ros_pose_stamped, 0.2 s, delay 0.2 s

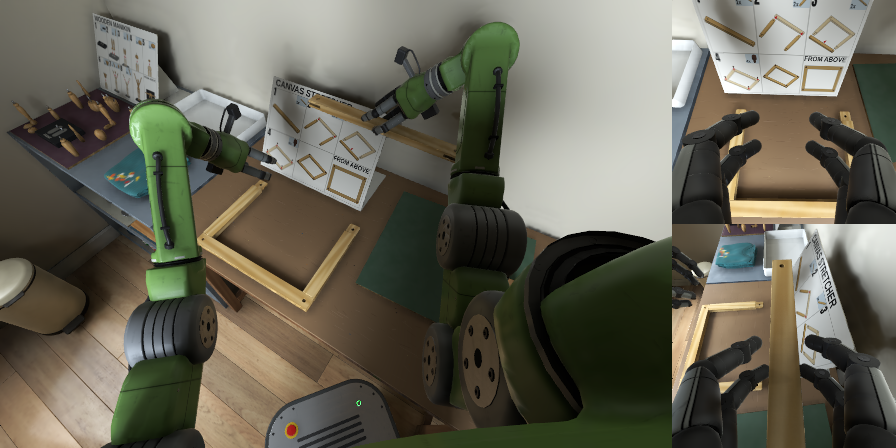R 631 -305 335, 55 44 -71, 61 -79 -1, 46, tips 18 -31 147, 18 31 147, -18 24 146, -18 -23 146. L 650 -11 264, 41 -49 -77, -76 -64 0, 53, tips 18 35 146, 18 -35 146, -18 -34 146, -18 34 146. Base. Head -19 54. Camera 103 -25 727, 55 -19 -81, -32 -95 0
right_pose: {position: {x: 0.6310, y: -0.3052, z: 0.3345}, orientation: {x: -0.875, y: -0.299, z: -0.359, w: 0.127}}
right_gripper: {position: 0.0457}
right_thumb: {thumb_x: 0.0184, thumb_y: -0.0310, thumb_z: 0.1467}
right_index: {index_x: 0.0184, index_y: 0.0307, index_z: 0.1467}
right_middle: {middle_x: -0.0184, middle_y: 0.0235, middle_z: 0.1460}
right_ring: {ring_x: -0.0184, ring_y: -0.0234, ring_z: 0.1461}
left_pose: {position: {x: 0.6495, y: -0.0106, z: 0.2637}, orientation: {x: 0.853, y: -0.396, z: 0.309, w: 0.143}}
left_gripper: {position: 0.0534}
left_thumb: {thumb_x: 0.0184, thumb_y: 0.0347, thumb_z: 0.1464}
left_index: {index_x: 0.0184, index_y: -0.0347, index_z: 0.1461}
left_middle: {middle_x: -0.0184, middle_y: -0.0339, middle_z: 0.1462}
left_ring: {ring_x: -0.0184, ring_y: 0.0339, ring_z: 0.1464}
base: {forward: 0.0000, left: 0.0000, turn_left: 0.000}
head: {pan: -0.324, tilt: 0.946}

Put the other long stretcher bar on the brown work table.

right_pose: {position: {x: 0.6828, y: -0.2157, z: 0.3360}, orientation: {x: -0.878, y: -0.287, z: -0.365, w: 0.118}}
right_gripper: {position: 0.0458}
right_thumb: {thumb_x: 0.0184, thumb_y: -0.0312, thumb_z: 0.1467}
right_index: {index_x: 0.0184, index_y: 0.0305, index_z: 0.1465}
right_middle: {middle_x: -0.0184, middle_y: 0.0078, middle_z: 0.1411}
right_ring: {ring_x: -0.0184, ring_y: -0.0077, ring_z: 0.1411}
left_pose: {position: {x: 0.6494, y: -0.0104, z: 0.2637}, orientation: {x: 0.853, y: -0.396, z: 0.309, w: 0.144}}
left_gripper: {position: 0.0535}
left_thumb: {thumb_x: 0.0184, thumb_y: 0.0346, thumb_z: 0.1464}
left_index: {index_x: 0.0184, index_y: -0.0350, index_z: 0.1462}
left_middle: {middle_x: -0.0184, middle_y: -0.0341, middle_z: 0.1462}
left_ring: {ring_x: -0.0184, ring_y: 0.0342, ring_z: 0.1464}
